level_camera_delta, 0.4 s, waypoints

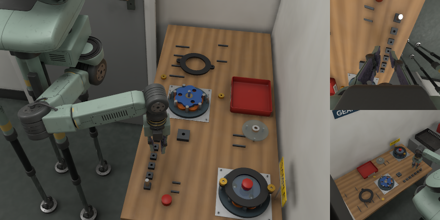R -27 1017 712, 0 100 1, -100 0 -8, 24. Base. Camera 1140, 0 76 65, 100 0 0

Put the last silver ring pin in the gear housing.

R467509421499524500500 B500500500
